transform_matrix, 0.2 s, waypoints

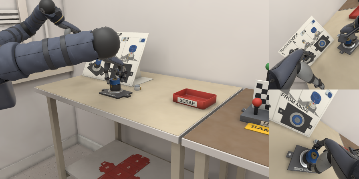R 555 -77 918, 0 1 -100, 100 -1 0, 51, tips 15 14 124, 23 80 126, 6 80 126, -10 40 66, -21 39 59. L 458 144 1062, 0 0 -100, -100 0 0, 96, tips 15 12 123, 21 -106 124, 4 -106 125, -13 -107 122, -28 -104 102. Base. Camera 30 -1017 1209, 53 79 -30, 82 -57 -3
right matrix: 0.014 1.000 -0.004 0.555 1.000 -0.014 0.011 -0.077 0.011 -0.004 -1.000 0.918; gripper: 0.051; thumb: 0.015 0.014 0.124; index: 0.023 0.080 0.126; middle: 0.006 0.080 0.126; ring: -0.010 0.040 0.066; little: -0.021 0.039 0.059
left matrix: 0.000 -1.000 -0.001 0.458 -1.000 0.000 0.000 0.144 0.000 0.001 -1.000 1.062; gripper: 0.096; thumb: 0.015 0.012 0.123; index: 0.021 -0.106 0.124; middle: 0.004 -0.106 0.125; ring: -0.013 -0.107 0.122; little: -0.028 -0.104 0.102
base: 0.000 0.000 0.000

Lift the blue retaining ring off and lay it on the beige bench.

right matrix: 0.427 0.904 -0.003 0.556 0.904 -0.427 0.003 -0.077 0.002 -0.004 -1.000 0.918; ring: -0.010 0.040 0.065
